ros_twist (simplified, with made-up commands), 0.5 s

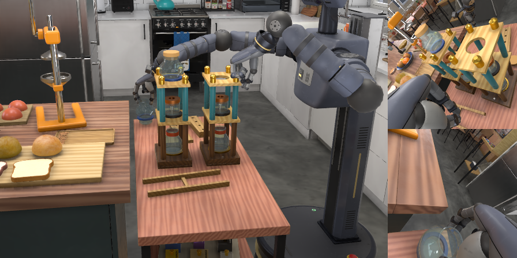R 741 -238 107, 0 0 -100, 77 -63 0, 45, tips 15 16 124, 23 77 125, 6 77 125, -10 40 63, -21 39 57. L 469 319 322, 0 0 -100, -76 65 0, 0, tips 13 -39 125, 18 -50 125, 6 -43 73, -10 -40 65, -21 -39 59. Base. Camera 865 1621 699, -17 -92 -36, -98 18 0

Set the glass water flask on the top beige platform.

right_twist: {linear: {x: -0.047, y: 0.076, z: 0.155}, angular: {x: 0.00, y: -0.01, z: 0.16}}
right_gripper: {position: 0.030}
right_thumb: {thumb_x: 0.000, thumb_y: 0.000, thumb_z: 0.000}
right_index: {index_x: 0.001, index_y: -0.003, index_z: 0.000}
right_middle: {middle_x: 0.000, middle_y: -0.003, middle_z: 0.000}
right_ring: {ring_x: 0.000, ring_y: 0.001, ring_z: -0.007}
right_little: {little_x: -0.001, little_y: 0.000, little_z: -0.004}
left_twist: {linear: {x: 0.000, y: 0.000, z: 0.000}, angular: {x: 0.00, y: 0.00, z: 0.00}}
left_gripper: {position: 0.000}
left_thumb: {thumb_x: 0.000, thumb_y: 0.000, thumb_z: 0.000}
left_index: {index_x: 0.000, index_y: 0.000, index_z: 0.000}
left_middle: {middle_x: 0.000, middle_y: 0.000, middle_z: 0.000}
left_ring: {ring_x: 0.000, ring_y: 0.000, ring_z: 0.000}
left_little: {little_x: 0.000, little_y: 0.000, little_z: 0.000}
cmd_vel: {linear: {x: 0.000, y: 0.000}, angular: {z: 0.000}}
